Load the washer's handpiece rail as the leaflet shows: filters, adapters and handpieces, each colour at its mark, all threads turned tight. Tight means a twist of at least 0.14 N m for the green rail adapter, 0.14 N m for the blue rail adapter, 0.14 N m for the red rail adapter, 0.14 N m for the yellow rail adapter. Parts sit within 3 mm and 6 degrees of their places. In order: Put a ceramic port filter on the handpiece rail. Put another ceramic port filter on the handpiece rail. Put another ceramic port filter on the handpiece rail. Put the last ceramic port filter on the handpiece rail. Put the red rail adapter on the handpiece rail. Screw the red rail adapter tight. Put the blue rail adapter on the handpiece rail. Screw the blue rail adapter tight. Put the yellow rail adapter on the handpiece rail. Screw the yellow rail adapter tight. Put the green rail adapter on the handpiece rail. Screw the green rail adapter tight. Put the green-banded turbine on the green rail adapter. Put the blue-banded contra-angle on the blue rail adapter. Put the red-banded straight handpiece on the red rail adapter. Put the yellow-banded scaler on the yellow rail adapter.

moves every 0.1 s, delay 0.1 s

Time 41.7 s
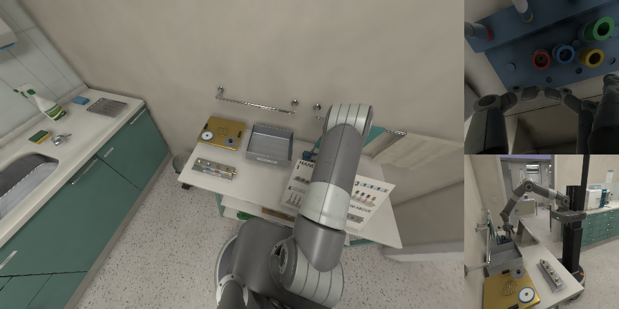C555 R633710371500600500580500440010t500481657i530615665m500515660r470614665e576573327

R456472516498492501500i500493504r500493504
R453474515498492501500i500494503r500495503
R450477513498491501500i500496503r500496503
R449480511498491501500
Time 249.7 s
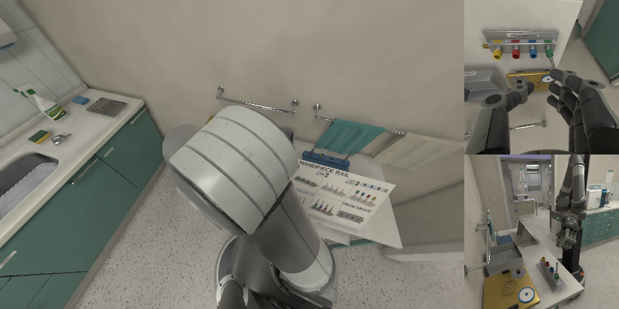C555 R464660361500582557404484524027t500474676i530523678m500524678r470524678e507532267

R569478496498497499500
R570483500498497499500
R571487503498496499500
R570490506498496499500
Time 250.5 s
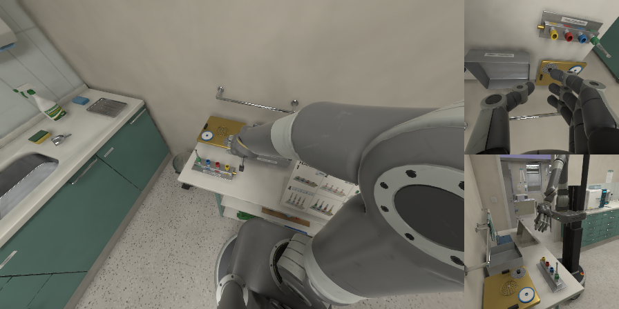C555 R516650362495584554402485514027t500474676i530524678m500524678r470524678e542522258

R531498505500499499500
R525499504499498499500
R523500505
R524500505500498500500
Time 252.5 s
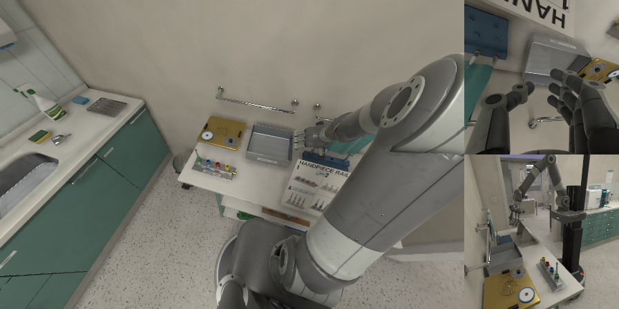C555 R593656376487587548401487497027t500474676i530524678m500524678r470524678e562529282

R536508504500498500500e532509506
R537508504500498500500e534511506
R538508504499498499500e533512505
R544511505499498499500e538516504
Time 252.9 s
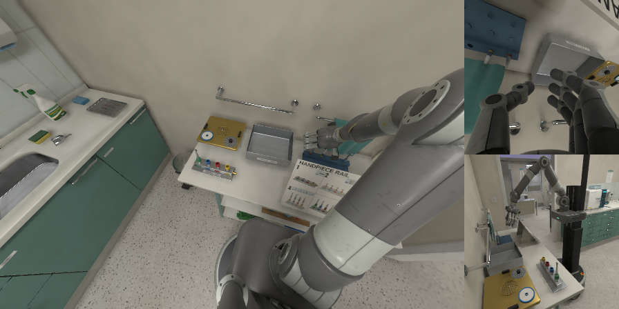C555 R609660378486588546401488494027t500474676i530524678m500524678r470524678e576534285

R554515504500497499500e546523505
R563518503500497500500e552528504
R567520502500497500500e554533502
R566522501500498499500e552538499
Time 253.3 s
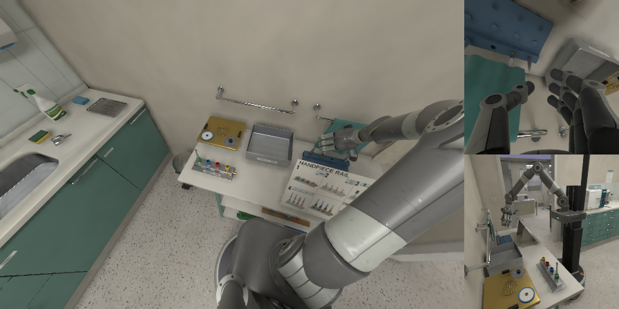C555 R635668379484588545401488490027t500474676i530524678m500524678r470524678e598546287

R566524499500498499500e550542497
R565525498e547544496
R562527496e543547495
R556528496e538548494
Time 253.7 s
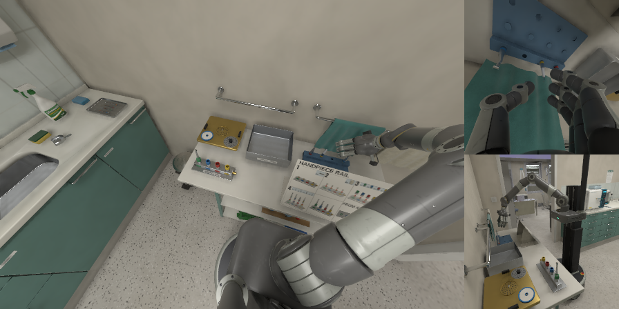C555 R664679378483588544402488487027t500474676i530524678m500524678r470524678e619566285

R549528496e532547495
R540527498e525544497
R529526501e518540499
R518524504e512533501
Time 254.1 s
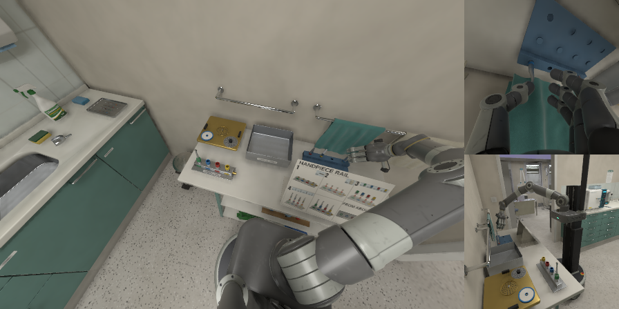C555 R682691377483588544402488487027t500474676i530524678m500524678r470524678e630587284

R507520507e508524501
R501513507e505515500
R500505503e502505500
hold
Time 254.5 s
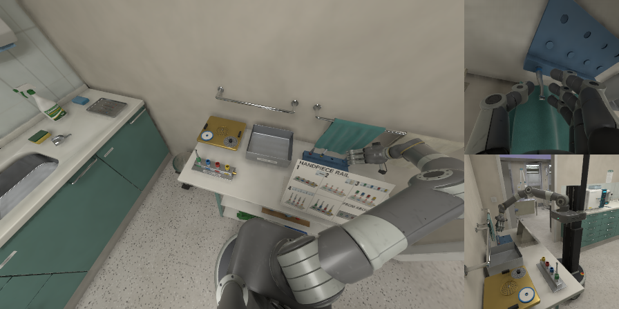C555 R684697379484588544401488488027t500474676i530524678m500524678r470524678e633594285

hold
hold
R500509505t500502499m500499499e502510502
R500518509t500505499i500498500m500497499r500498500e503520504
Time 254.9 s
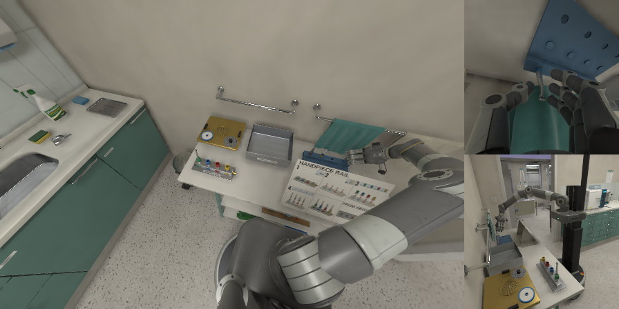C555 R685699380484588544401489488026t500474676i530524678m500524678r470524678e633596285

R499521511499500500500t500502500i500499500m500499500r500499500e501522507
R499517510t500505499i500498500m500497500r500498500
R498512507t500498500m500500501r500499500
R499509504
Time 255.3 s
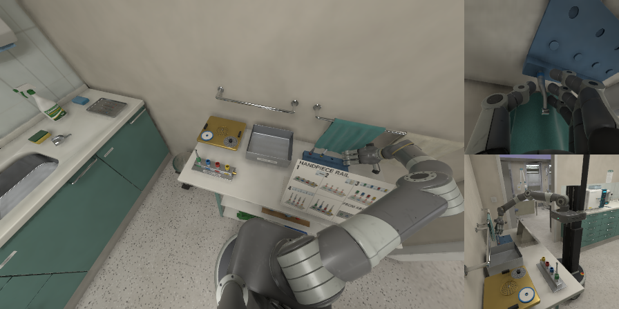C555 R684706384484589543401488488020t500478675i530523678m500522678r470522678e633604288

R500505502t500497501m500501500
Rt500499501
hold
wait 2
Rt500504500i500497500m500496500r500497500
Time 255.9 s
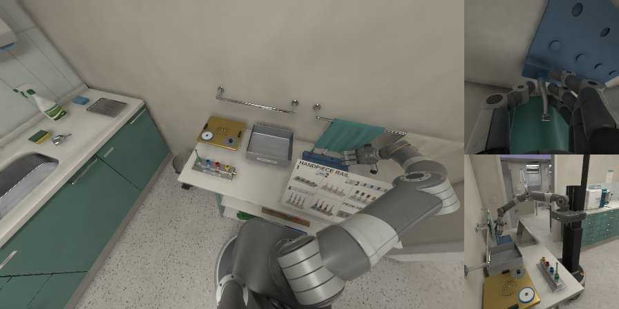C555 R684708385484589544401489488024t500475676i530522678m500522678r470522678e633605289

Rt500505500i500496500m500495500r500496500
Rt500505500r500496500
Rt500505500i500496500m500495500r500496500
Rt500505500i500496500m500495500r500496500
Rt500505500i500496500m500495500r500496500
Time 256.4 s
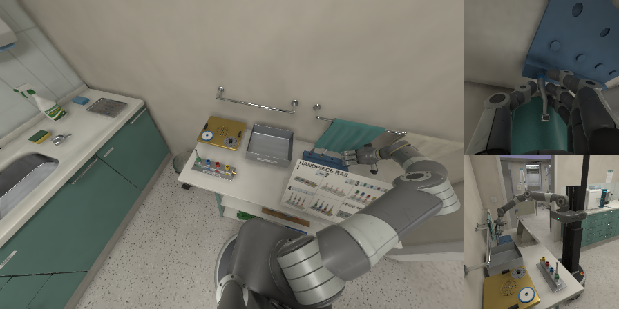C555 R684708385484589544401489488013t500481676i530518678m500517678r470517678e633605289

Rt500500499i500496501m500501500r500496501
Rt500499499i500496500r500496500
Ri500495500m500500499r500495500
Ri500494500r500494500
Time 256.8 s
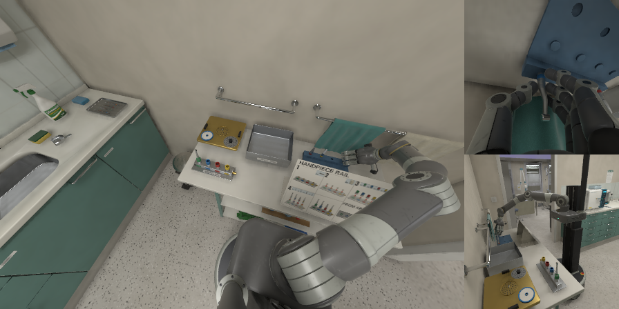C555 R684708384484589544401489488014t500481676i530513678m500518679r470513678e633605289

hold
Ri500495500r500495500
Ri500494500r500494500
Ri500499500r500499500
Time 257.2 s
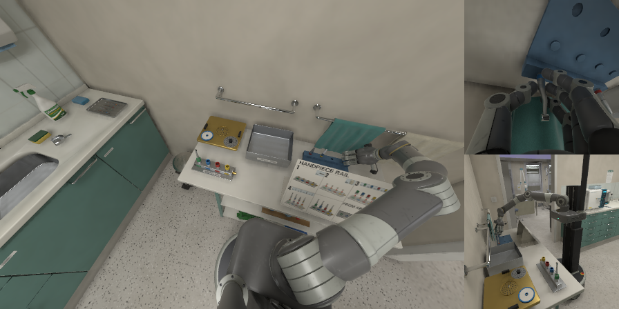C555 R684708385484589544401489488014t500481676i530508678m500518678r470508678e633605289

Rt500505499i500498499m500497499r500498499
Rt500509497i500497498m500494498r500497498
Rt500512496i500495497m500493498r500495497
hold
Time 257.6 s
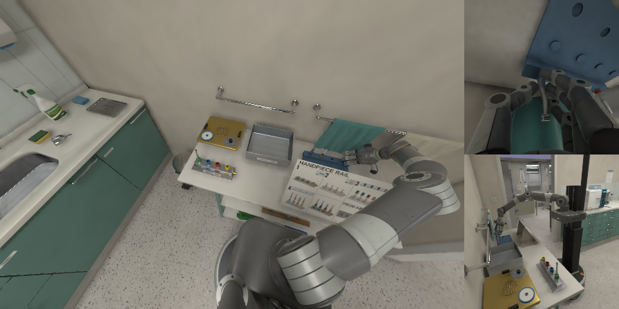C555 R684708384484589544401489488011t500483675i530505678m500517678r470504678e633605289

Rm500492498
hold
Ri500499500r500499500
R500498500
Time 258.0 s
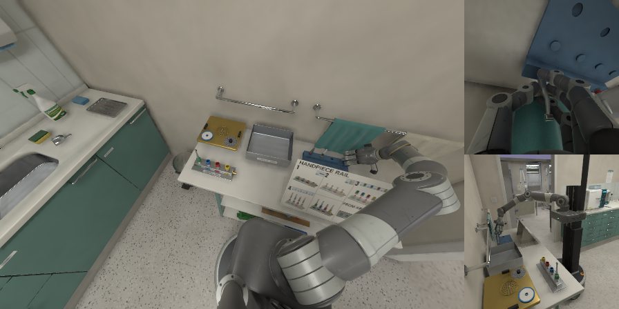C555 R684708385484589544401489488010t500485675i530501675m500519679r470501675e633605289

R500489500t500508497
R499478500i500499500m500490497r500499500
R493468499
R486462497
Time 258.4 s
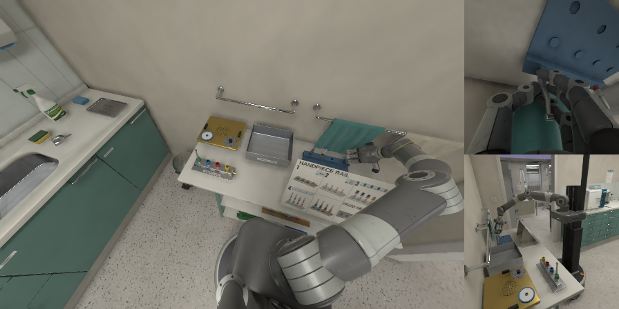C555 R684703385485589544401489488010t500486675i530500675m500519679r470500675e633602288

R474459495t500508497
R462461494499500500500
R455464494
R451467495
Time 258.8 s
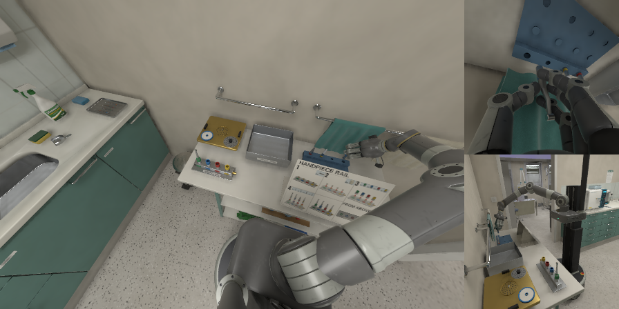C555 R671684382485589543401489489010t500486675i530500675m500519679r470499675e627576280

R450471496498499501500
R448474497
R445478499
R444482498498500500500
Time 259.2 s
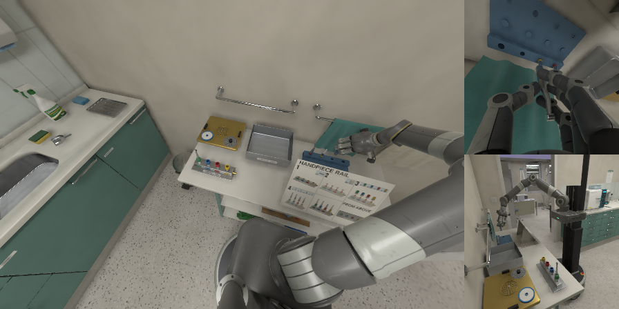C555 R648672381485589542401489488010t500486675i530500675m500519679r470499675e617558276

R443485499
R443489500
R443492500498499501500
R443494500
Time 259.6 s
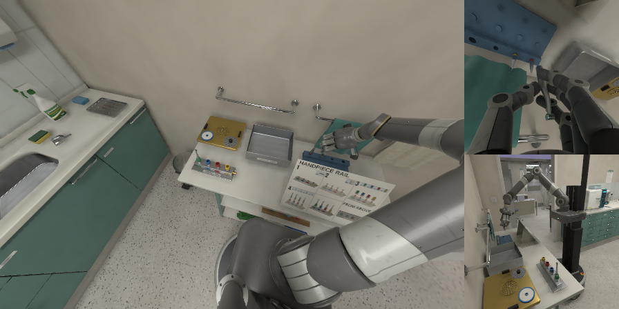C555 R623666380486590541401490489010t500486675i530500675m500519679r470499675e604546276

R442497501
R442499500498499500500
R442500499
R443501500
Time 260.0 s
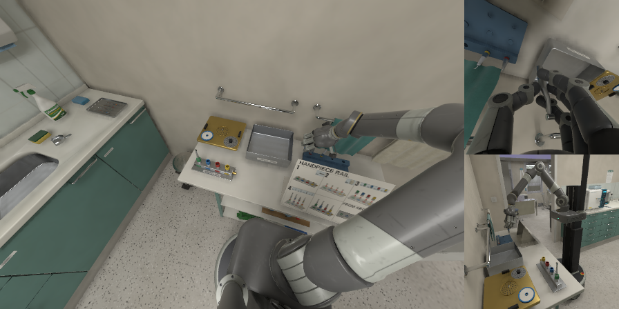C555 R601665380485591539401489488010t500486675i530500675m500519679r470499675e595540278

R443503499499500501500e470489511
R443504499498500501500e468490513
R442505500498499500500e470493512
R442505499e471495512
